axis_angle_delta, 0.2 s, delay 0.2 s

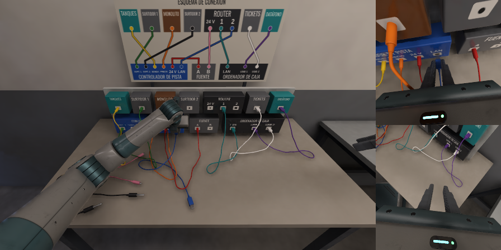R 503 -552 245, 47 34 -82, 58 -82 0, 30. L 792 60 70, 57 0 -82, 0 -100 0, 16. Base. Head 0 36. Camera 140 -1 587, 81 0 -59, 0 -100 0

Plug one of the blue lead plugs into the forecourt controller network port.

right position: 0.0 0.0 0.0
left position: 1.2 -0.1 0.0; gripper: 0.0
